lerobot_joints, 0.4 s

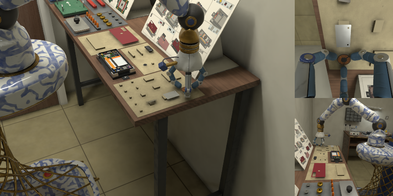R joints 22 52 -8 84 9 44 -93, 542 -247 809, 0 -1 -100, 50 86 -1, 38, tips 0 -27 133, 23 13 133, -24 14 133. Torso joints 526. Base. Camera 36 -980 1436, 36 72 -60, 89 -45 -2
{"j1.pos": 21.7, "j2.pos": 52.1, "j3.pos": -8.1, "j4.pos": 83.8, "j5.pos": 8.7, "j6.pos": 44.3, "j7.pos": -92.6, "grip.pos": 27, "thumb_x.pos": 0.0, "thumb_y.pos": -27.0, "thumb_z.pos": 133.0, "index_x.pos": 23.3, "index_y.pos": 13.2, "index_z.pos": 132.8, "middle_x.pos": -23.7, "middle_y.pos": 13.5, "middle_z.pos": 132.9, "t1.pos": 526.2, "forward.pos": 0.0, "left.pos": 0.0, "turn_left.pos": 0.0}

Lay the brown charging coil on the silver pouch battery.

{"j1.pos": 21.7, "j2.pos": 52.1, "j3.pos": -8.1, "j4.pos": 83.9, "j5.pos": 8.7, "j6.pos": 44.2, "j7.pos": -92.6, "grip.pos": 19, "thumb_x.pos": 0.0, "thumb_y.pos": -22.0, "thumb_z.pos": 133.0, "index_x.pos": 18.3, "index_y.pos": 11.3, "index_z.pos": 132.8, "middle_x.pos": -18.7, "middle_y.pos": 10.5, "middle_z.pos": 132.9, "t1.pos": 526.2, "forward.pos": 0.0, "left.pos": -0.1, "turn_left.pos": 0.0}
